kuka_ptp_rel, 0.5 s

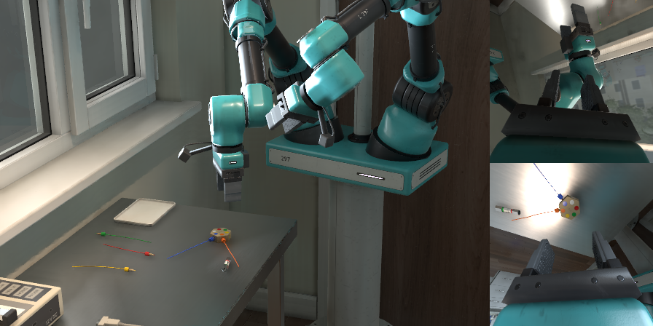R joints -25 56 81 -23 54 81, 692 20 902, 0 0 -100, -65 -76 0, 66. L joints -4 35 77 32 67 -126, 673 153 1086, 1 -76 -65, 89 -29 36, 38. Camera 2128 1088 1611, -77 -55 -34, -57 82 -2

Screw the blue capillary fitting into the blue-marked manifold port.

END
